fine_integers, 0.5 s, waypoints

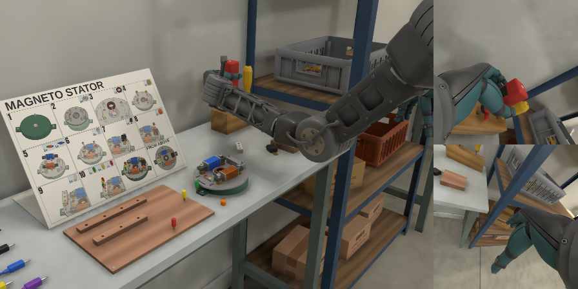R 384 -29 109, 0 0 -100, 100 1 0, 96, tips 15 -12 123, 21 106 124, 4 106 125, -13 107 122. L 748 390 183, 58 -81 -9, -80 -59 10, 59, tips 15 -10 124, 21 -84 125, 4 -84 126, -12 -84 121. Base. Camera -503 779 529, 88 -25 -41, -27 -96 1
38418,-2941,10878,-22108,-22285,49,9600,1495,-1204,12306,2111,10566,12424,395,10633,12532,-1254,10669,12162,74761,38954,18284,17583,-7883,15151,5864,1477,-1003,12427,2114,-8366,12548,364,-8369,12564,-1220,-8440,12126,0,0,0

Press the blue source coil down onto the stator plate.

38411,-2908,10853,-22107,-22283,49,9600,1492,-1200,12307,2113,10562,12425,393,10631,12533,-1256,10665,12164,70621,42538,20654,18423,-8441,14365,5887,1429,-1042,12488,2111,-8450,12560,361,-8411,12558,-1214,-8421,12124,-5,4,2
